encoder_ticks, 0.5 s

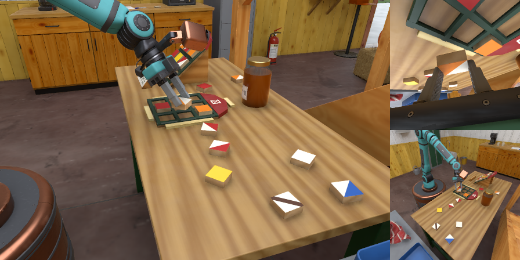R joints -21 4 118 -44 36 72, 724 162 78, 57 -21 -79, 34 94 -1, 43. Camera 815 -597 404, -6 87 -49, 100 7 0
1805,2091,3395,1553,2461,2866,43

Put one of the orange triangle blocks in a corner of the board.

1753,2131,3358,1848,2291,2329,33
